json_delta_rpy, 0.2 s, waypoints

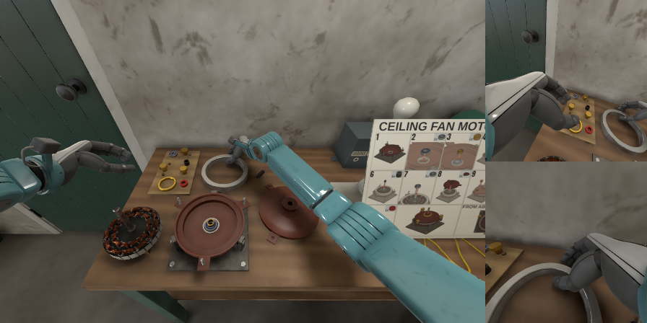R 715 44 21, 11 61 -79, 98 -17 0, 36, tips 15 21 124, 21 72 125, 4 72 126. L 528 280 171, 44 -63 -64, -82 -57 0, 36, tips 15 -21 124, 21 -72 125, 4 -72 125. Base. Head 0 43. Camera 199 0 476, 73 0 -68, 0 -100 0

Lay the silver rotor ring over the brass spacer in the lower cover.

{"right": {"position": {"x": 0.1, "y": -0.4, "z": -1.7}, "rotation": {"roll": 0.3, "pitch": -0.1, "yaw": -0.3}, "grip": 0.28, "thumb": {"thumb_x": 0.0, "thumb_y": 4.9, "thumb_z": 0.0}, "index": {"index_x": 0.0, "index_y": -5.0, "index_z": 0.0}, "middle": {"middle_x": 0.3, "middle_y": -4.7, "middle_z": -0.6}}, "left": {"position": {"x": -0.9, "y": 0.0, "z": -0.3}, "rotation": {"roll": -0.1, "pitch": -0.2, "yaw": -0.3}, "thumb": {"thumb_x": 0.1, "thumb_y": 0.4, "thumb_z": 0.1}, "index": {"index_x": 0.0, "index_y": 0.0, "index_z": -0.3}, "middle": {"middle_x": 0.0, "middle_y": 0.2, "middle_z": 0.5}}, "base": {"forward": 0.0, "left": 0.1, "turn_left": 0.0}, "head": {"pan": -0.1, "tilt": -0.1}}
